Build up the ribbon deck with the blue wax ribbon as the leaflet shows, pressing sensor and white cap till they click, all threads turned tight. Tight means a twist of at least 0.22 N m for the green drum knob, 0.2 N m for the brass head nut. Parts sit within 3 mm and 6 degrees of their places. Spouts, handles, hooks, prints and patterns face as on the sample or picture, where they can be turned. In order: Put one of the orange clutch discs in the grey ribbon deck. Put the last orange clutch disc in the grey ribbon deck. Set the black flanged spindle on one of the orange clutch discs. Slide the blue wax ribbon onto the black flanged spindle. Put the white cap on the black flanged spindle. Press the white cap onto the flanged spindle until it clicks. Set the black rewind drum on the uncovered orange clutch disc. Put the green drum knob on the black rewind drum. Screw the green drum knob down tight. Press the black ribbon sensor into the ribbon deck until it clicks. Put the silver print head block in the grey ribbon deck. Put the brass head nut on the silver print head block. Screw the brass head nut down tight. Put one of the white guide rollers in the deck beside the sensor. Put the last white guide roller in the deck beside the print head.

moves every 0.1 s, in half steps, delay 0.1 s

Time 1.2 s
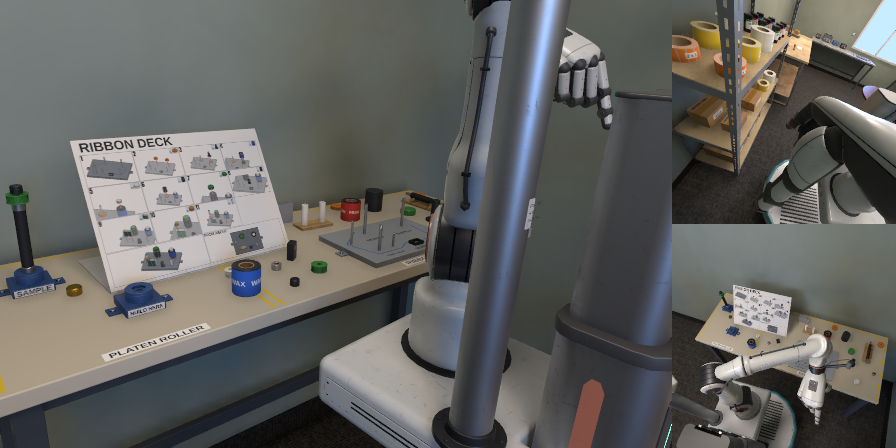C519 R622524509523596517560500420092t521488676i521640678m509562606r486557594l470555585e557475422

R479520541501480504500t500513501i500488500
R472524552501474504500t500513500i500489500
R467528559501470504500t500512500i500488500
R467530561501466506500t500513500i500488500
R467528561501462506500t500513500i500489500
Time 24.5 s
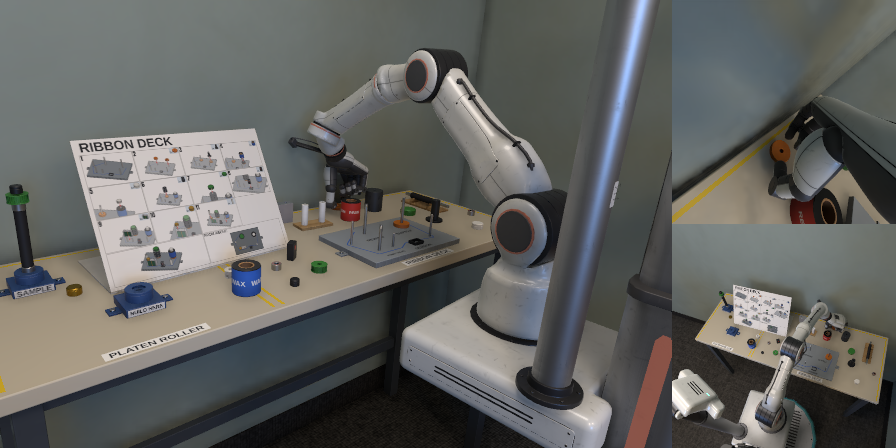C519 R512612622502600503546497588028t523532655i524601656m509562605r486557594l470556584e554508509

R500508500
R502508500
R502508498
R502498498t501500500
hold
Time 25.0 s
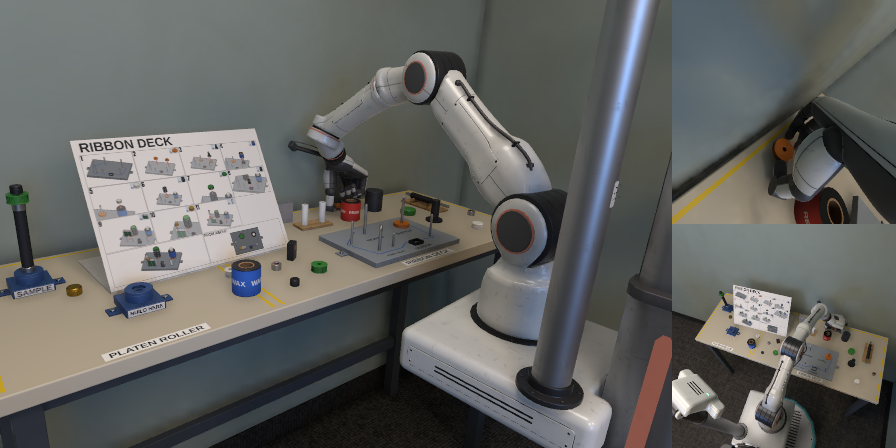C519 R512614622502600502546497589028t523532655i524601656m509562605r486557594l470556584e553509509

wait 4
Rt500504500i500498500
Rt501507500i500495500
hold
Rt500505500i500495500
Rt499501499i500498499
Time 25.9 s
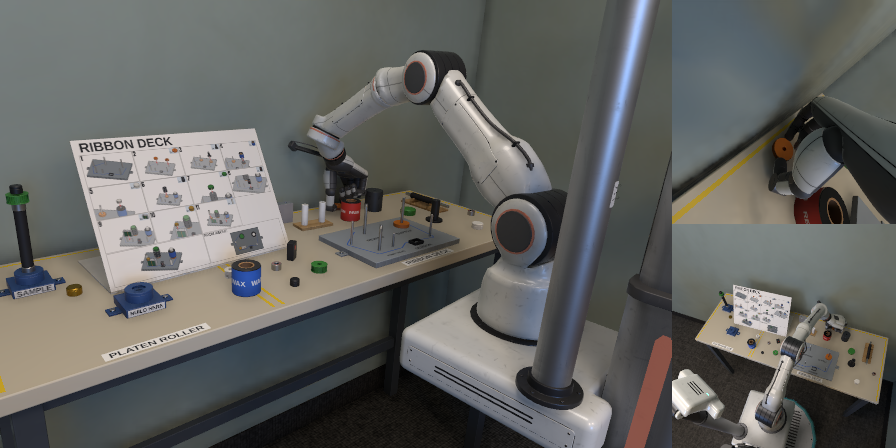C519 R512614622502600503546497589022t524537655i524598657m509562605r486557594l470556584e553509509

Rt500503498i501496498m500500496r500501497l500500497
Rt500506497i501494497r500500496l501500496
Rt501506498m500500495r500500496l501501496
Rt501507498i501494498m500500495r500500496l501501496
Rt501506499r500500496l501501496
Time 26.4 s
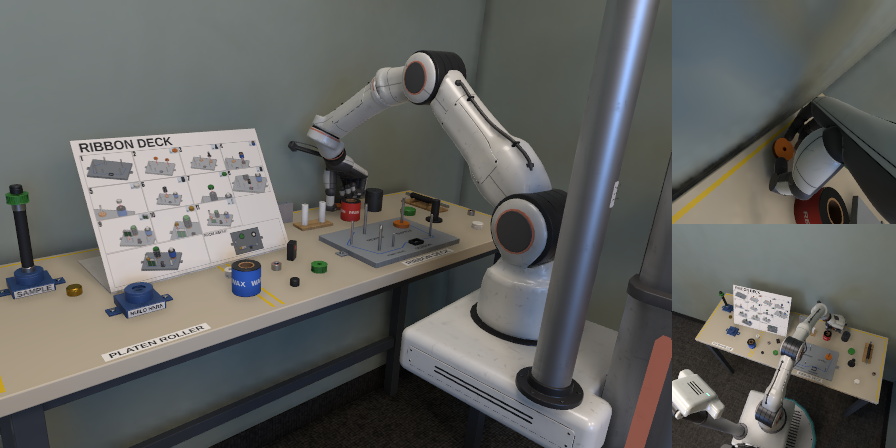C519 R512614622502600503546497589021t524537654i524597656m509562599r486557589l470556580e553509509

Rm500500496r500500496
Rm500500496r499501496l500501497
R502482498m500500496r499501496l500501497
R502462498500502500500m500500496r500501496l500501497
R503440490500504500500m500500496r500501497l500501497
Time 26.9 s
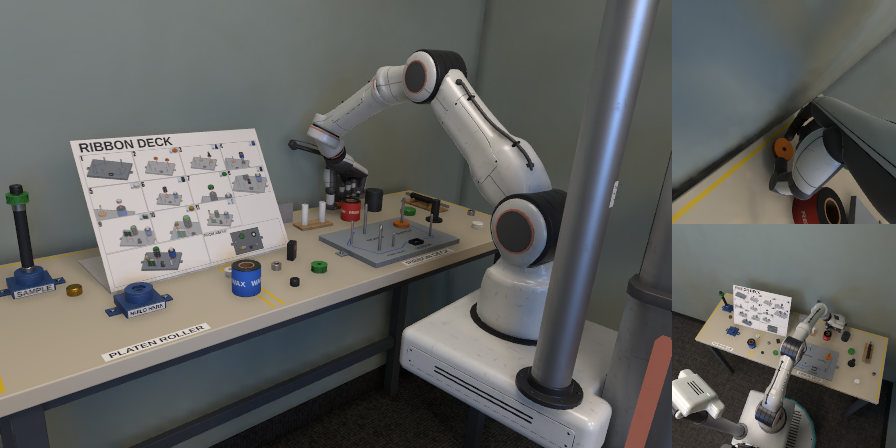C519 R513611622502600503547497588021t524537654i524597656m509562593r486558583l470558574e554508509

R505426479500506500500
R511420460500510500500m500502498r499502498l500501499
R517422443500512500500
R520436423498512500500
R525454410498512498500m500500499r500502499
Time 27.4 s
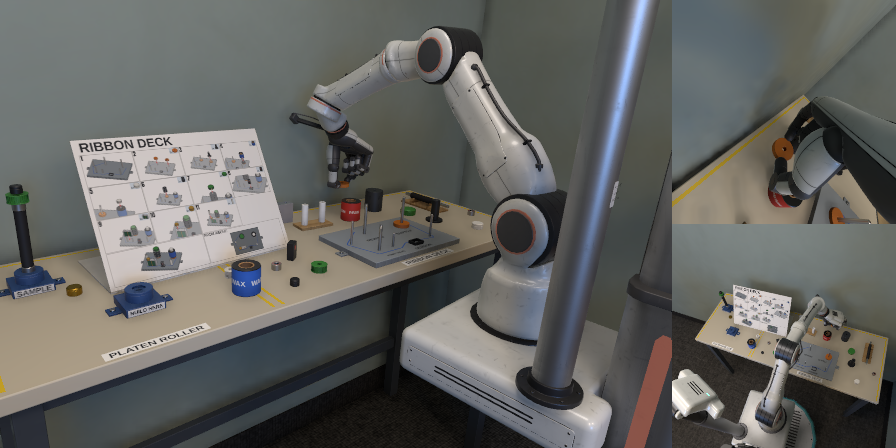C519 R515591610501600503554497584022t524537654i524597656m509564590r486560580l469559572e559495497

R526472404498512498500
R528484400498514498500
R529492398498514498500
R529498398498514498500
R528502402496512499500
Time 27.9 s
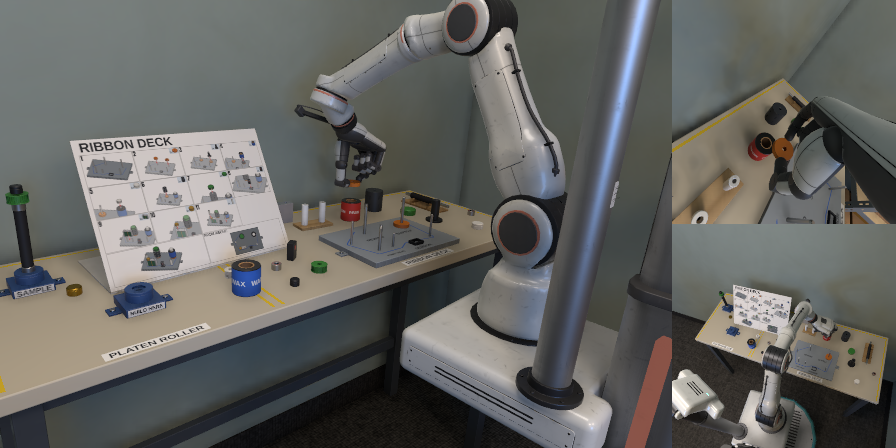C519 R523587580502600504565496576021t524537654i524597656m509564589r486561580l469559572e567483480

R524502406496512499500
R524500418496510499500
R521500427498508498500
R517502439498506498500
R514502452
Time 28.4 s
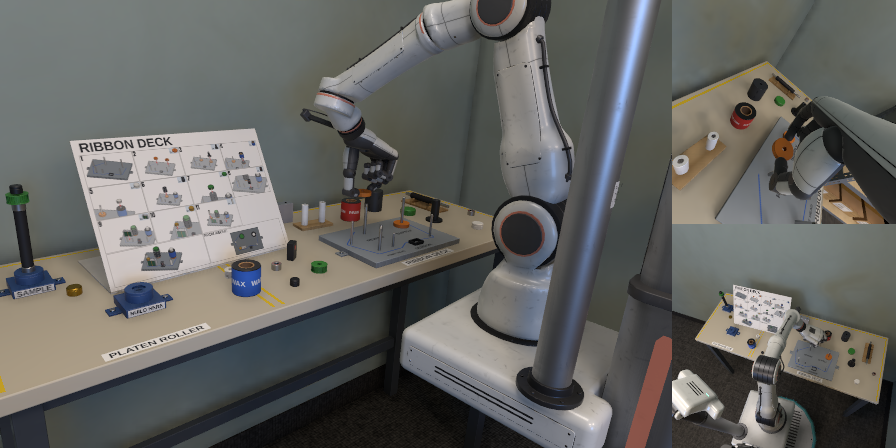C519 R528587562503600504570496571021t524537654i524597656m509564589r486561580l469559572e574478468

R512506466496502501500
R507510479
R503508492498502498500
hold
R502500500
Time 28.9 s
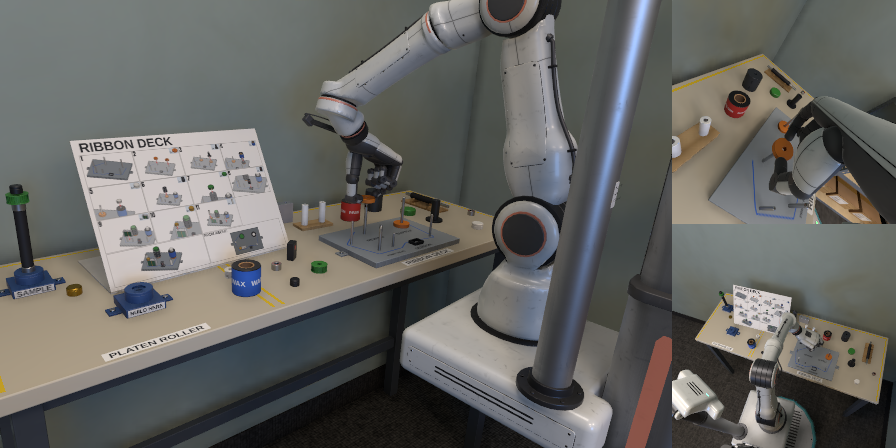C519 R529588557503600502571496570021t524537654i524597656m509564589r486561580l469559572e576478467

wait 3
R502500500
R502504500
R504508499500500502500
R504508499
R502508500
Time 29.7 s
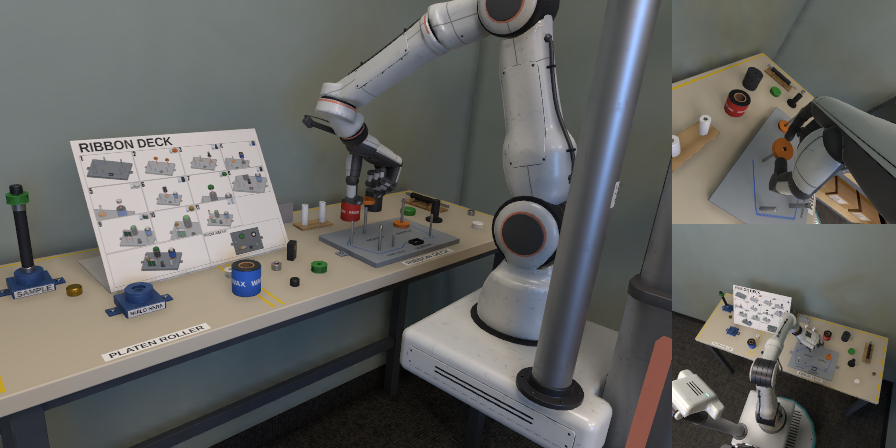C519 R529590557503600502571497570021t524537654i524597656m509564589r486561580l469559572e575478467

R500508500
R500508500
R502508500
R502508500
hold
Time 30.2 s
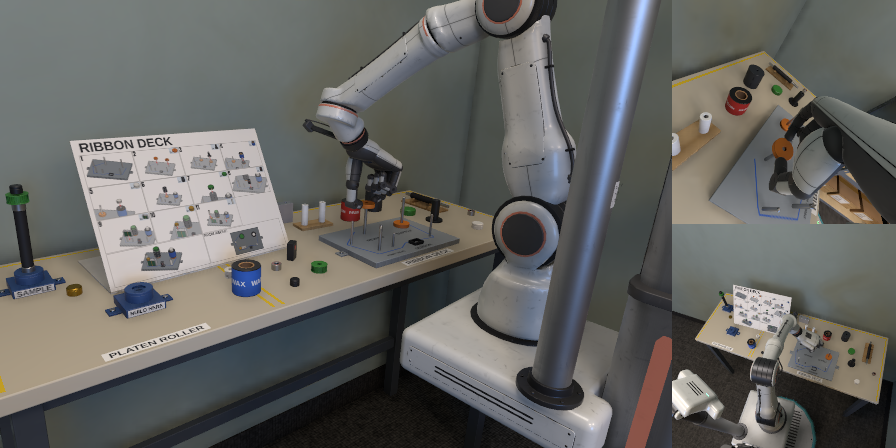C519 R529593557502600502571497570021t524537654i524597656m509564589r486561580l469559572e574478468

hold
hold
R502514498
R502532498
R502544500
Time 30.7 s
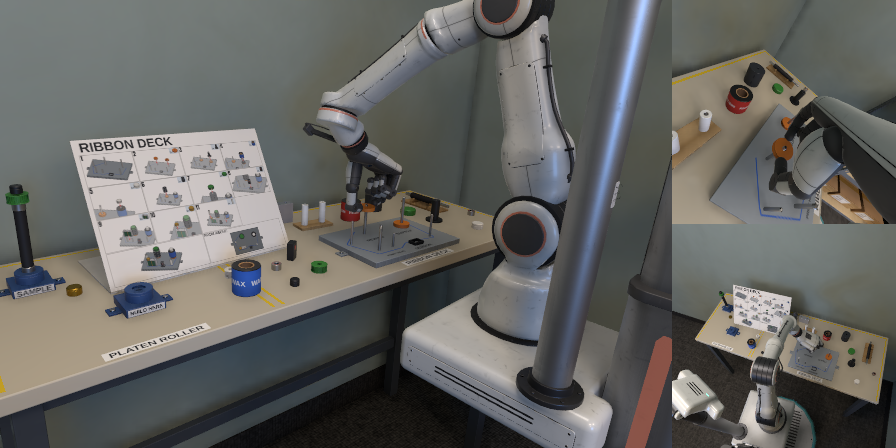C519 R529596557502600502571497570021t524537654i524597656m509564589r486561580l469559572e573479469

R502546500
R500544500
R500542500
R502536500
R502526500
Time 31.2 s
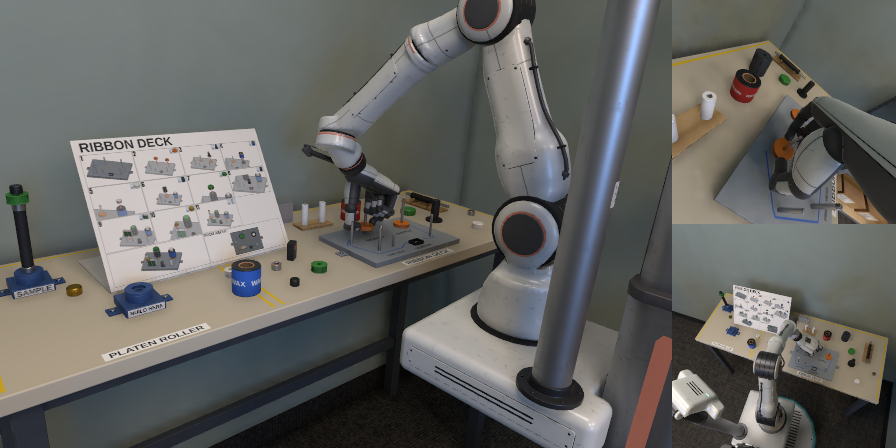C519 R529608557503600502571497570021t524537654i524597656m509564589r486561580l469559572e568481474

R502512498
hold
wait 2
R500500500
R500504500
R502504500
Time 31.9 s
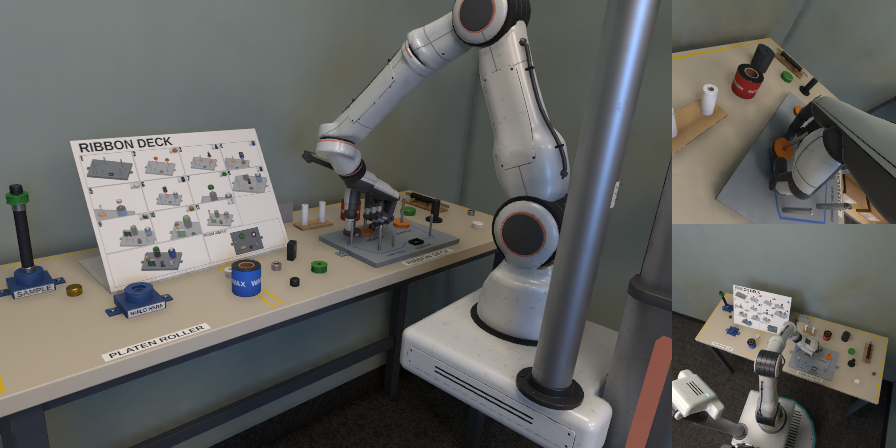C519 R529610557502600502571497570021t524537654i524597656m509564589r486561580l469559572e567482474

R502498500
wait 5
Rt501504499i501496499
Rt500501500i500499500
Rt500499500i500501500
Rt500498500i500501500
Rt500498500i500502500
Rt500497500i500502500
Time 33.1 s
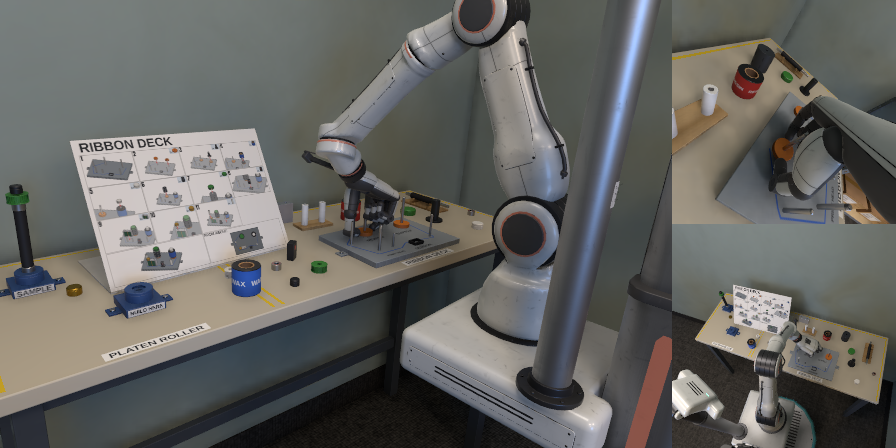C519 R529610557502600502571497570027t524534654i523601656m509564589r486561580l469559572e567482474

Ri499503500
Rt499498500i499501500
hold
Rt499498500i500499500
hold
Rt500499500
hold
Rr501500500l499500500
hold
R502494498
R502476498t500501500r499500500l501500500
R502456500t501500500i500501500m500499505r499498503l502498503
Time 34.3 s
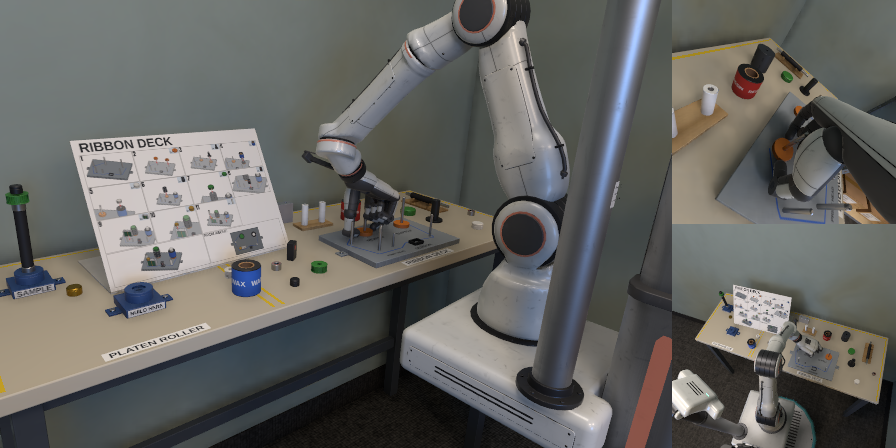C519 R529610557502600502571497570028t523532654i523600656m509564589r487561580l468559572e568481473

R504436503m500498510r499498505l501499505
R511424507m500498512r500495507l500499506
R522416513m500499510r500498508l500499505
R529418519m500500507r500499506
R527428519r500501505l501500502
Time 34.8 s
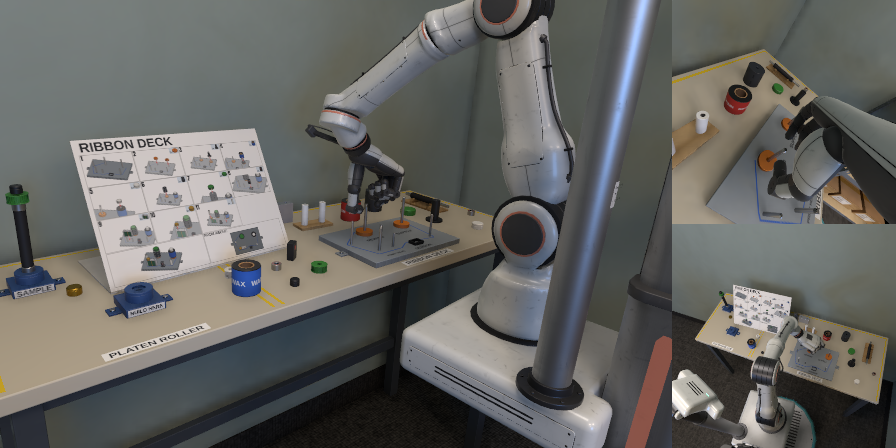C519 R532590559502600502571497570027t524532654i523601656m509561602r486557588l469557579e577477466

R522438515r500500503l501500502
R518450512r500500503l501500502
R515462510m500500501l500500502
R509480507l500500502
Rl500499502
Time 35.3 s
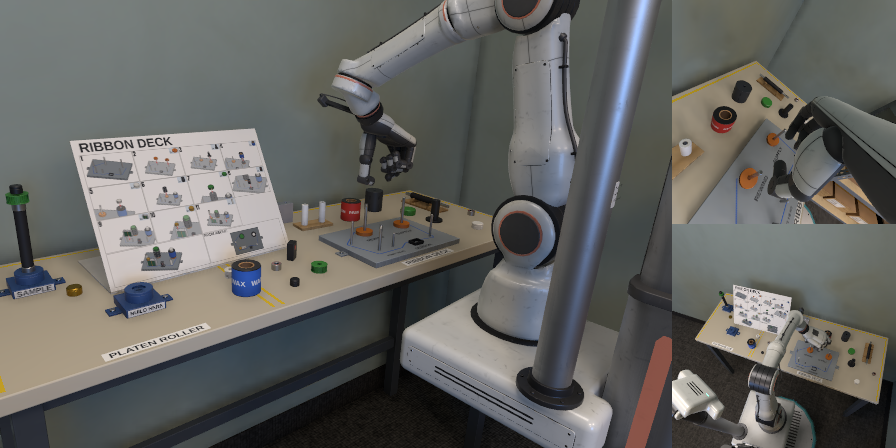C519 R537576563502600502571497570027t524532654i523601656m509561605r486557593l469557582e582476463

hold
Rl501499501
R502498498
hold
Rt499498503i499503505
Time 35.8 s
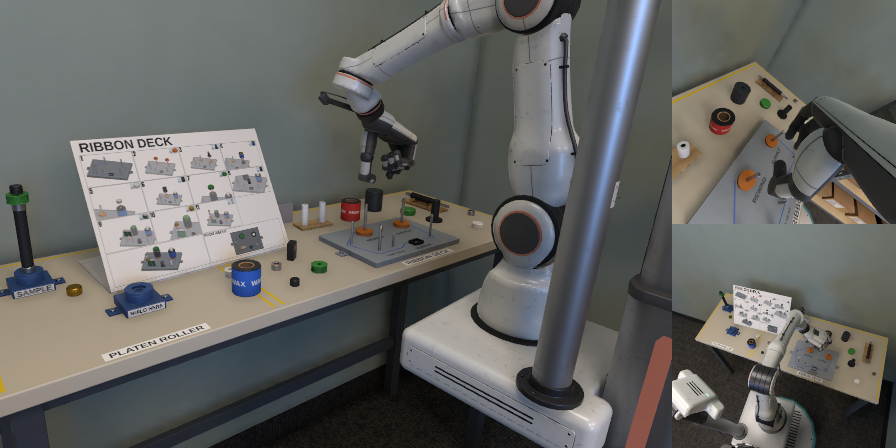C519 R537576563502600502571497570028t524532654i523601656m509561606r486557594l470556584e582476463

Rt500490514i498515516
Rt501472522i497532521
Rt501461518i499536515
Rt500463506i501527504
Rt497479499i501515498
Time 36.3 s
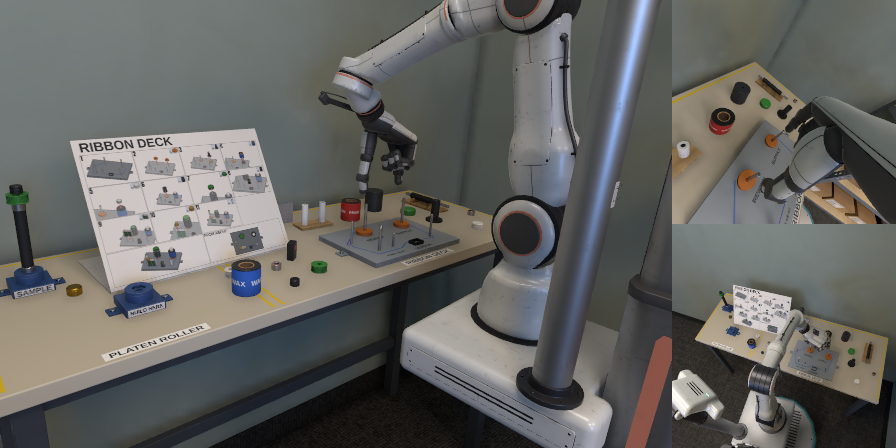C519 R537576563502600502571497570087t524493677i521642678m509561606r486557594l470556584e582476463

hold
Ri500504499
hold
R507500505500502500500t500504501i500489502
R522498515502506504500t500510501i500488502
R540498527507512507500t500514501i500490501
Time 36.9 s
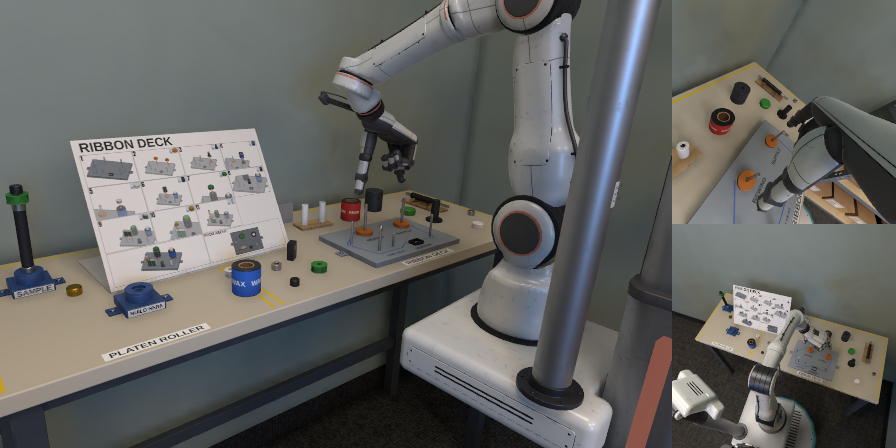C519 R539576565501600503573497569090t522489676i521639678m509561606r486557594l470556584e582476464

R555498537509518509500t500513500i500491500
R564500544513522510500t500511500i500488500
R569500548516528512500t500512500i500488500
R570498546518530512500t500513500i500489500
R568500546519530510500t500512500i500488500
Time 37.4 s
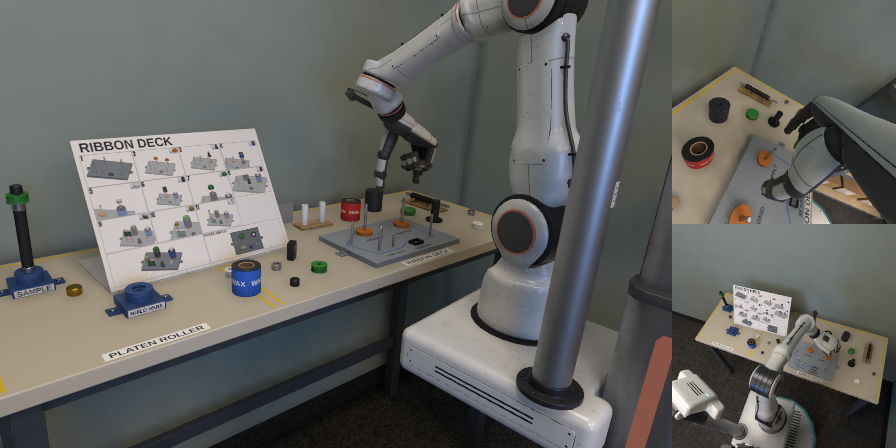C519 R555577577493599515586499551061t522510677i521623678m509561606r486557594l470556584e585476464

R564502542519530510500t500511500i500488500
R562506543519530510500t500510500i500488500
R562510543521528507500t500510500i500488500
R560516543521528505500t500509500i500495500
R555522539519526504500t500508500i500495500
